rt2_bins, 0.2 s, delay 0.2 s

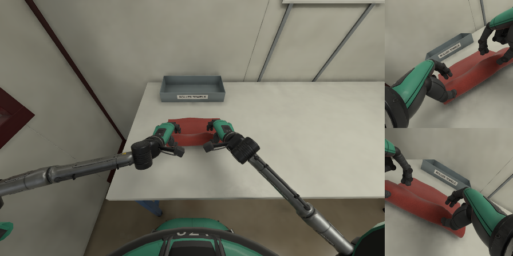R 474 -83 860, 34 24 -91, 93 8 36, 37, tips 15 21 125, 24 73 125, 6 73 125, -10 40 66, -22 39 59. L 460 68 860, 34 -26 -91, -93 8 -37, 37, tips 15 -21 124, 23 -73 125, 6 -73 125, -10 -40 66, -21 -39 59. Base. Head 0 46. Camera 114 0 1340, 64 0 -77, 0 -100 0

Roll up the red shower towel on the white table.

0 125 128 123 130 128 128 156 128 128 128 128 128 128 128 128 128 128 128 128 128 128 128 124 128 122 128 128 128 155 128 128 128 128 128 128 128 128 128 128 128 128 128 128 128 128 128 128 128 128
